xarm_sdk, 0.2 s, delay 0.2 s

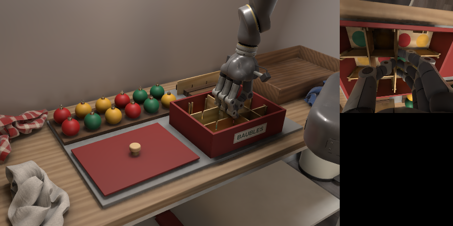R 421 -171 94, 6 13 -99, 44 89 14, 0, tips 0 -12 175, 30 9 177, 0 9 178, -30 9 178. Base. Camera 92 783 628, 44 -75 -49, -86 -52 3
arm.set_servo_cartesian([420.9, -171.2, 93.6, 171.7, -0.3, 153.5])
arm.set_gripper_position(0)
arm.move_thumb(0.0, -11.7, 175.1)
arm.move_index(30.3, 9.4, 177.5)
arm.move_middle(0.0, 9.4, 177.6)
arm.move_ring(-30.3, 9.4, 177.5)
base.move(0.0, 0.0, 0.0)

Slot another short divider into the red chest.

arm.set_servo_cartesian([421.1, -171.4, 80.6, 171.7, -0.1, 153.5])
arm.move_thumb(0.0, -4.7, 173.0)
arm.move_index(30.3, 5.4, 176.4)
arm.move_middle(0.0, 5.4, 176.6)
arm.move_ring(-30.3, 5.4, 176.5)
